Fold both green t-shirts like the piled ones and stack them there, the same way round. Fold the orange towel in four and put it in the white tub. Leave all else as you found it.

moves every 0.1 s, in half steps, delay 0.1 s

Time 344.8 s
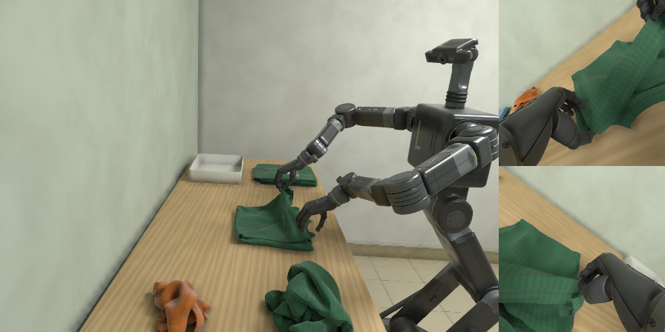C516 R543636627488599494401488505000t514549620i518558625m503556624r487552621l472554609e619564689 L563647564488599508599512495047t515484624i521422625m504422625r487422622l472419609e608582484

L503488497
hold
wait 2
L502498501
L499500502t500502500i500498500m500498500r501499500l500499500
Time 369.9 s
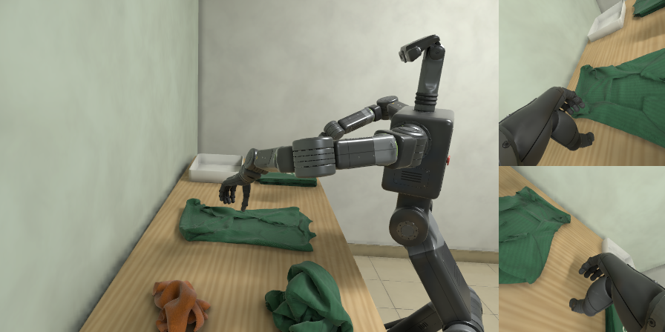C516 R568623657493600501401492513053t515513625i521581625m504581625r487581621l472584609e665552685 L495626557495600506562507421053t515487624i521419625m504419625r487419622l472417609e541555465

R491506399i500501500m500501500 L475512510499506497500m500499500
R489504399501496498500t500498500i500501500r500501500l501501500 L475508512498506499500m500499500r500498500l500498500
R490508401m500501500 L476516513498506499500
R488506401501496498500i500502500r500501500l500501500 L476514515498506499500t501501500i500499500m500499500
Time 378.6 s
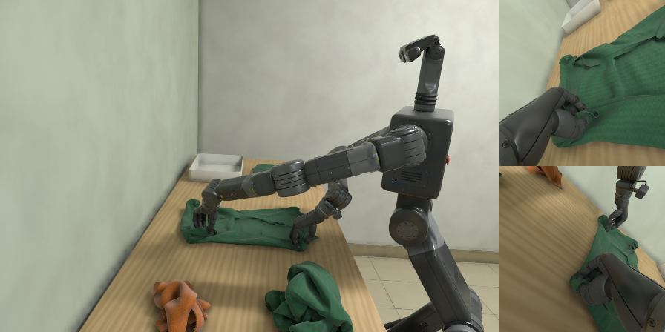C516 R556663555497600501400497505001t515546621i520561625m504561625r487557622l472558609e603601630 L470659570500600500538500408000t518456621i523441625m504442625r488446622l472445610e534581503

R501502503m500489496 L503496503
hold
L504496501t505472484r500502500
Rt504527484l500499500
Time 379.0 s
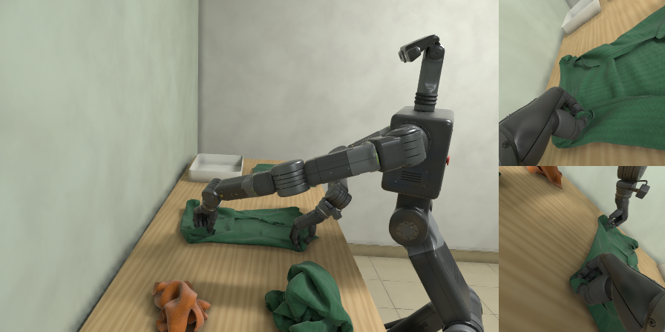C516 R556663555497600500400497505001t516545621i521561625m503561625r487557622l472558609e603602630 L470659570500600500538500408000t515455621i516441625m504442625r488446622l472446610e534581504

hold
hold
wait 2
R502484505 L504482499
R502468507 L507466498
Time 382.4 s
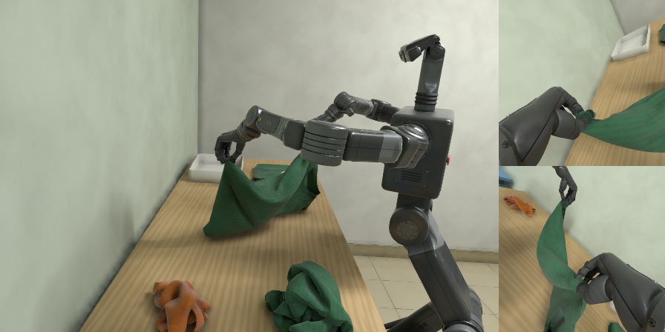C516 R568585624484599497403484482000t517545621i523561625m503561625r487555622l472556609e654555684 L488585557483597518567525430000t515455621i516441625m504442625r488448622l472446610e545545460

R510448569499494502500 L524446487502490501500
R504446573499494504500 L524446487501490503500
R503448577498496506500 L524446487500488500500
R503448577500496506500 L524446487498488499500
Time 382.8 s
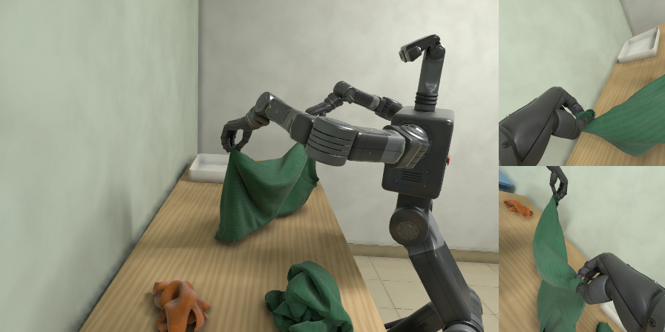C516 R569574639482598495404481477000t517545621i523561625m503561625r487555622l472556609e665553685 L493574554481596518571526435000t515455621i516441625m504442625r488448622l472446610e548543457

R503446577501496504500 L524446487498490499500
R503446577501496504500 L524446485500490500500e510480495
R501446577499494504500 L524446485500488500500
R503446577499494504500e507488498 L524446485500488500500
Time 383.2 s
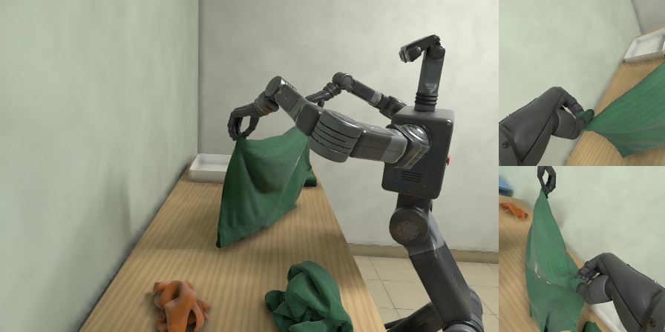C516 R569563655478597494406477475000t517545621i523561625m503561625r487555622l472556609e670552685 L497563551480597516577526441000t515455621i516441625m504442625r488448622l472446610e549540455

R503446577501496504500 L524444487500488500500
R503450571501496504500 L523450489500490500500
R501468545m501488495 L515466493
L504488495498498499500
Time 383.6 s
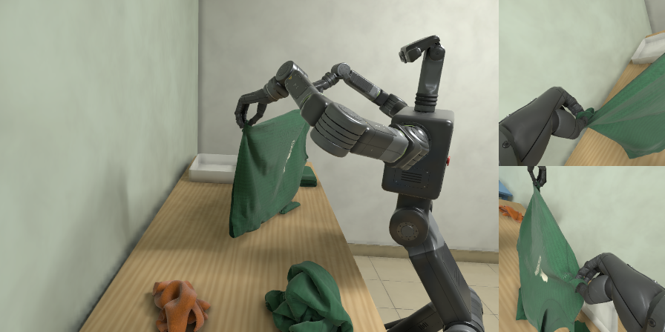C516 R569553671475597492408474471000t517546621i523561625m503561625r487555622l472556609e670550685 L502552549478596515581526447000t516455621i516441625m504442625r488448622l472446610e551536455

hold
Rt503528484
hold
Ri496479491r500499500
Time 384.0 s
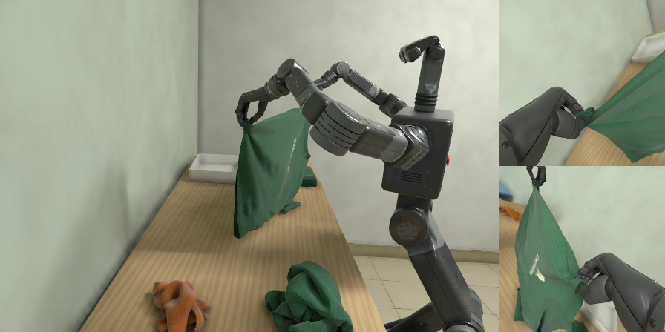C516 R569552671476597492408474471000t517546621i524561625m504561626r487555622l472556609e670550685 L502552548479597514581525447000t516455621i516441625m504442625r488448622l472446610e551536455

B497497503
Rt503528483 B490492509
B481486516
B473479523
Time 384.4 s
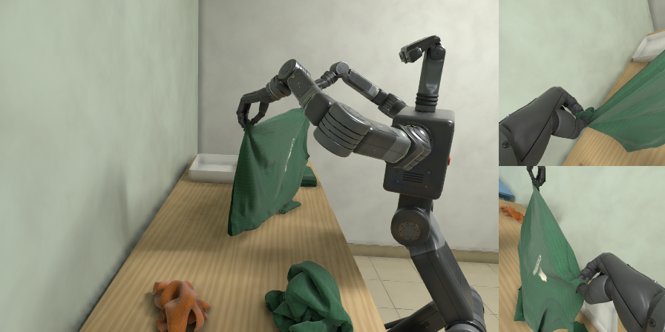C516 R569553670476597492408475469000t515546621i518561625m504561626r487555622l472556609e670550686 L504553546479597513582525449000t516454621i516441625m504442625r488448622l472446610e554536455

B466474529
Ri502478491 B460469535
B456465539
R501500503 B453462542
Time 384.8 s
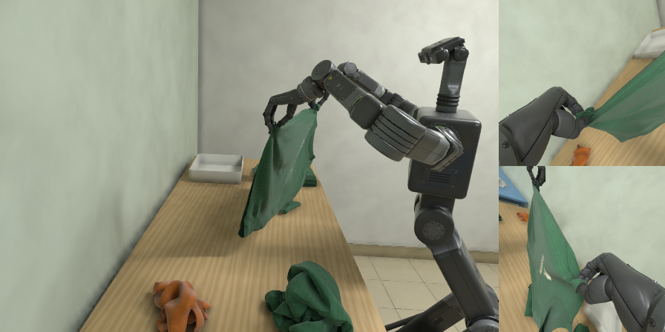C516 R579552666476597490412474461000t516546621i521561625m504561626r487555622l472556609e677550691 L527552537477597512587526457000t516454621i516441625m504442625r488448622l472446610e581536450

L497500501 B450460544
B448458546
B447458546
B449459545
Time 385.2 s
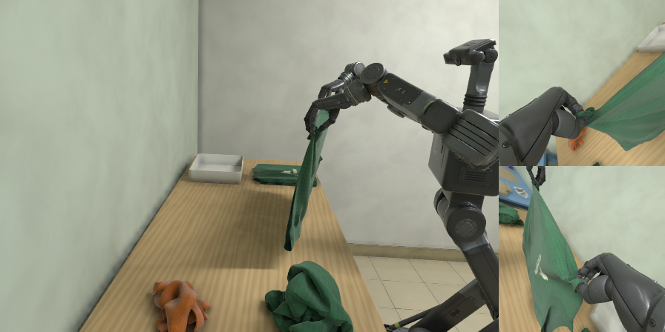C516 R592552662478597487418475449000t517546622i524560625m504561626r487554622l472556609e685550700 L558552527476597508592525469000t516454621i516441625m504442625r488448622l472446610e622536449

B451461543
B454463541
B459467536
B464472531
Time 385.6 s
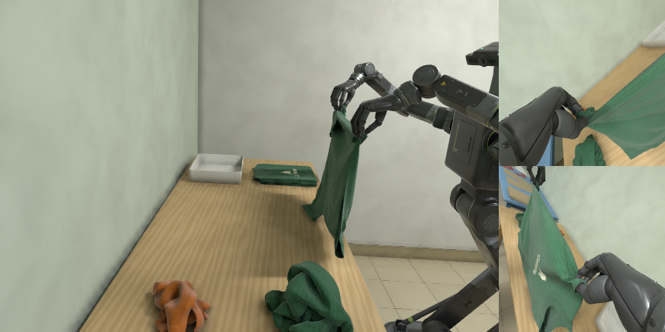C516 R606552661480597484425474439000t518546621i524560625m504561626r487554622l472556609e693550710 L589552522475597505595526481000t516454621i516441625m504442625r488448622l472446610e664536453

B471478526
B478483520
B485489513
B493495505
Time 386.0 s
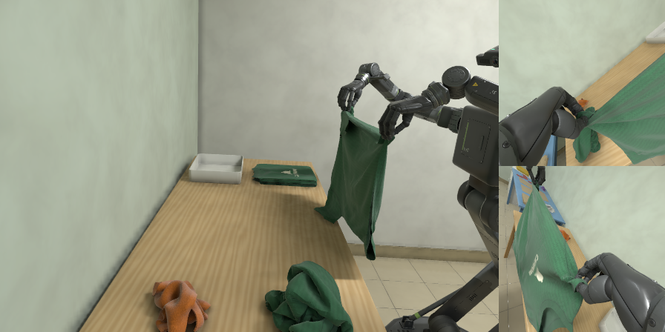C516 R613552661481597483430474434000t518546621i524560625m504561626r487554622l472556609e696550716 L607552521474597503596526488000t517454621i516441625m504442625r488448622l472446610e689536458

hold
hold
hold
hold
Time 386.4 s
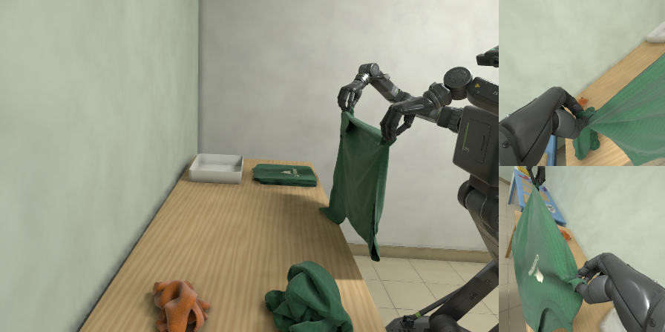C516 R612552660481597483430475433000t518546621i524560625m504561626r487554622l472556609e697550717 L607552520475597503596525489000t517454621i516441625m504442625r488448622l472446610e692536458

hold
L506496502
hold
R501498498
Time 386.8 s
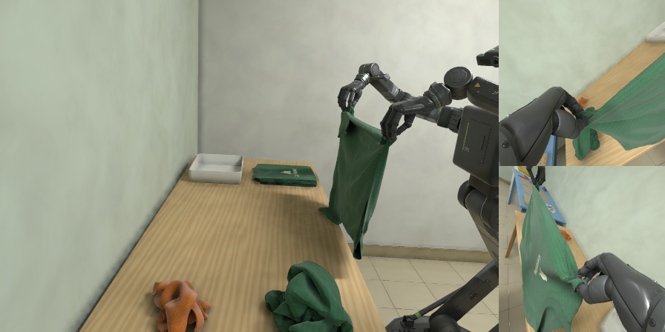C516 R613552660481597483430475434000t518546621i524560625m504561626r487554622l472556609e697550717 L607552521475597503596526489000t517454621i516441625m504442625r488448622l472446610e692536458

hold
hold
hold
hold
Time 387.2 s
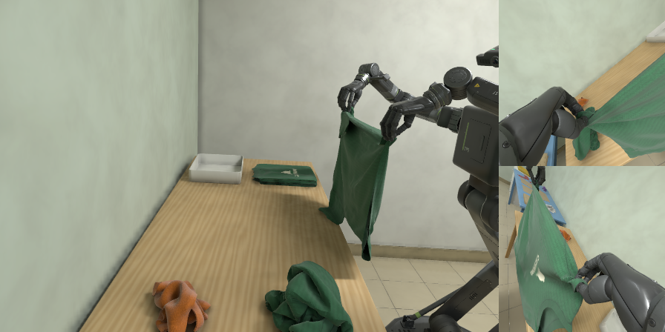C516 R613552660481597483430475434000t518546621i524560625m504561626r487554622l472556609e697550717 L607552521475597503596525489000t517454621i516441625m504442625r488448622l472446610e692536459

hold
hold
hold
hold
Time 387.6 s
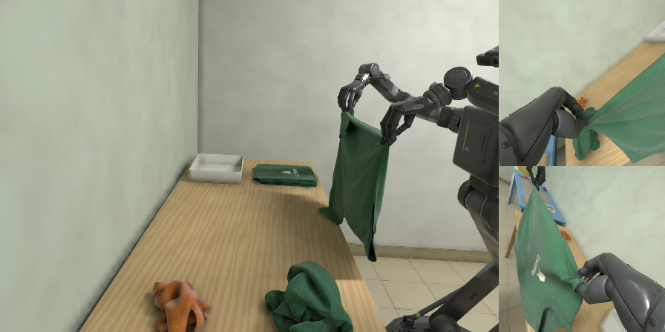C516 R613552660481597483430475434000t518546621i524560625m504561626r487554622l472556609e697550717 L607552521475597503596525489000t517454621i516441625m504442625r488448622l472446610e692536459

hold
hold
hold
hold
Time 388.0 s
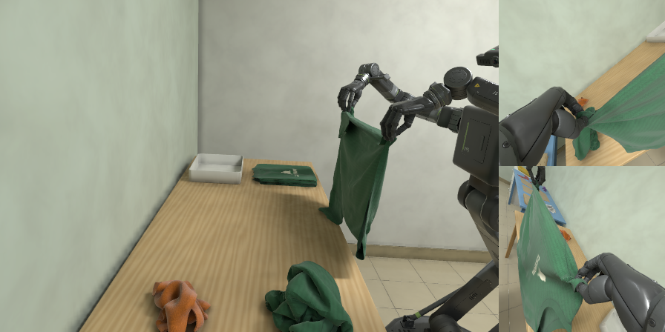C516 R613552660481597483430475434000t518546621i524560625m504561626r487554622l472556609e697550717 L607552521475597503596525489000t517454621i516441625m504442625r488448622l472446610e692536459

hold
hold
hold
hold
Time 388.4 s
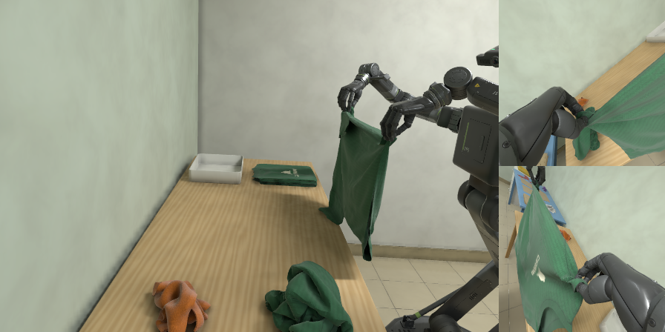C516 R613552660481597483430475434000t518546621i524560625m504561626r487554622l472556609e697550717 L607552521475597503596525489000t517454621i516441625m504442625r488448622l472446610e692536459

hold
hold
hold
hold
hold
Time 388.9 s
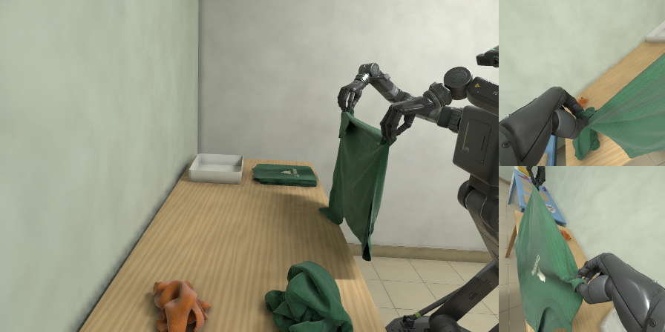C516 R613552660481597483430475434000t518546621i524560625m504561626r487554622l472556609e697550717 L607552521475597503596525489000t517454621i516441625m504442625r488448622l472446610e692536459

hold
hold
hold
hold
hold
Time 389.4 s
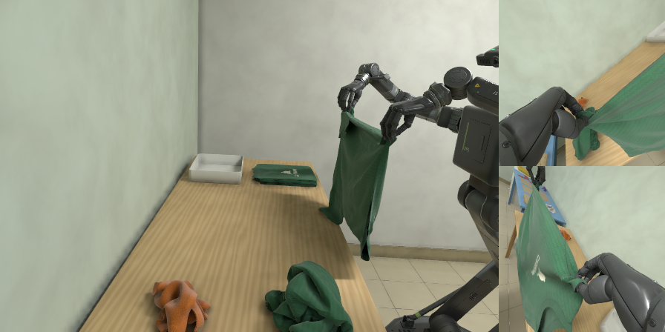C516 R613552660481597483430475434000t518546621i524560625m504561626r487554622l472556609e697550717 L607552521475597503596525489000t517454621i516441625m504442625r488448622l472446610e692536459

hold
hold
R514476503503504499500 L512478496501500498500
R527456503503506499500 L523456495499502497500
R532444500501508498500 L529444495499502497500
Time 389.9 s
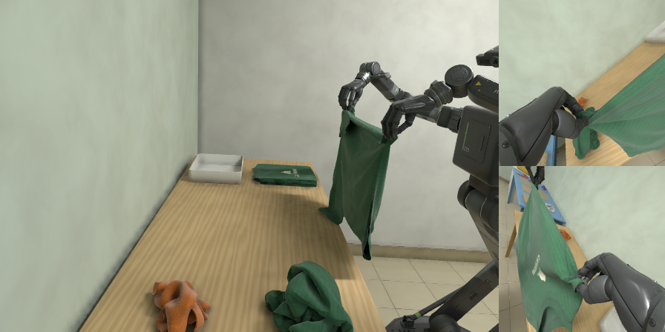C516 R614550660482597484429476434000t518546621i524560625m504561626r487554622l472556609e697549717 L608550520476597503596525489000t517454621i516441625m504442625r488448622l472446610e692536459

R534446501501508498500 L529446495
R532446500503508497500 L527446495499502497500
R531446502503508497500 L527446495499502496500
R529446502503508497500 L527446495
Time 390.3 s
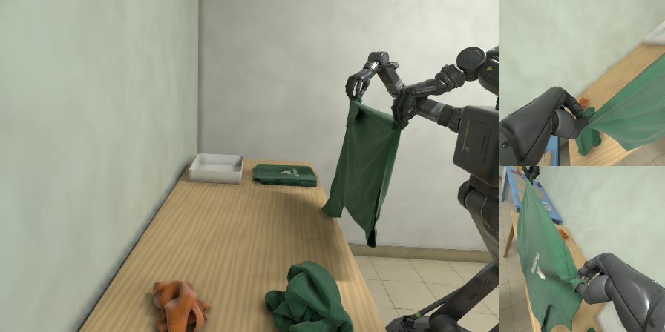C516 R621539661482597486425477438000t518546622i524560625m504561626r487554622l472556609e697545717 L614538520477597503596523487000t517454621i516441625m504442625r488448622l472446610e693532459

R528454504501506498500 L525454494499500497500
R523494502501504498500 L521494495499500497500
R516538502 L516538497e520516486
R513562500 L513562498
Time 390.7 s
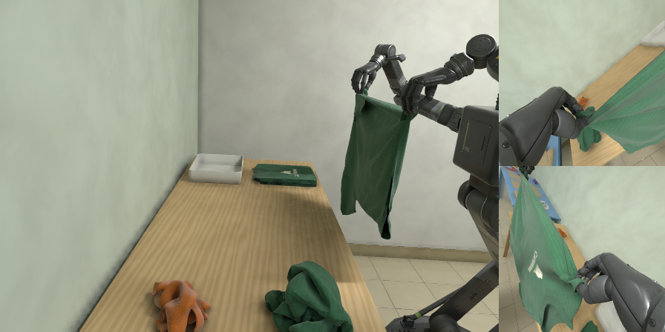C516 R626534661483598487422479441000t518546622i524560625m504561626r487554622l472556609e698542716 L619534519479598503597521487000t517454621i516441625m504442625r488448622l472446610e693530460

R510566501 L511566498
R504572501e537522515 L503574499
R493578502 L492578497
R487582502 L486582497
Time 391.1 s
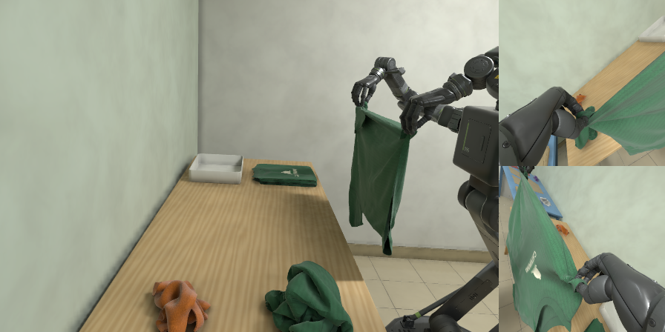C516 R627546661483598488422479441000t518546622i524560625m504561626r487554622l472556609e705548720 L620546519479598503597521487000t517454621i516441625m504442625r488448622l472446610e697536456

R484582503 L485582499
R484582503 L485584499
R486582504 L485582499e507522492
R487582502 L485582499e504518495
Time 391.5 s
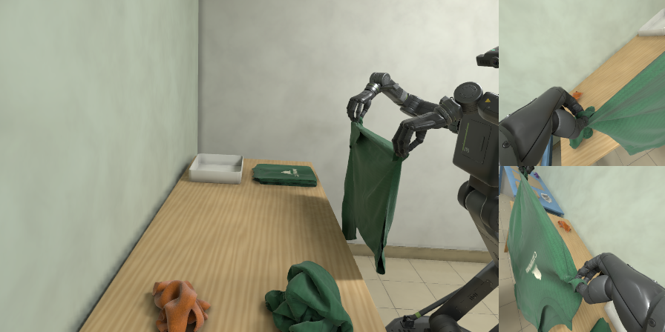C516 R624563661483598487422479441000t518546622i524560625m504561626r487554622l472556609e709553721 L617563519479598503597521487000t517454621i516441625m504442625r488448622l472446610e698543454

R487582502 L487582500e501518496
R486584504 L487584500e499520497
R486576504 L487576500
R493550502 L492550499
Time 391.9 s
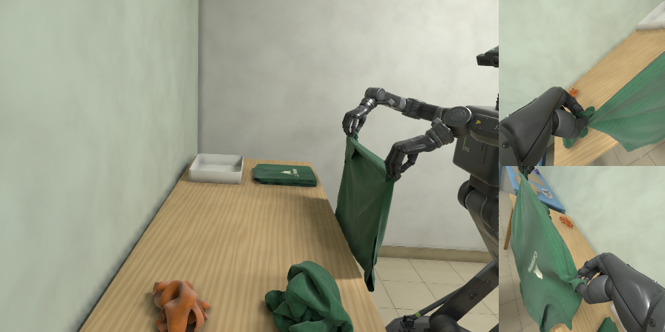C516 R621582661484598487422479441000t518546622i524560625m504561626r487554622l472556609e711556722 L614582519479598503597521487000t517454621i516441625m504442625r488448622l472446610e698546454

L498520499
hold
hold
R501500503
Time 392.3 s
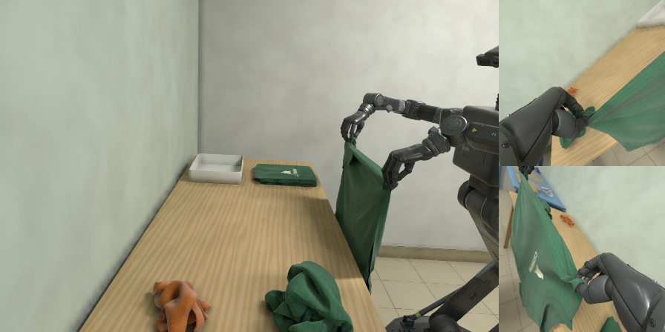C516 R620587661483598487422479441000t518546622i524560625m504561626r487554622l472556609e712557722 L613587519479598503597521487000t517454621i516441625m504442625r488448622l472446610e698548454

hold
L501500498
hold
hold
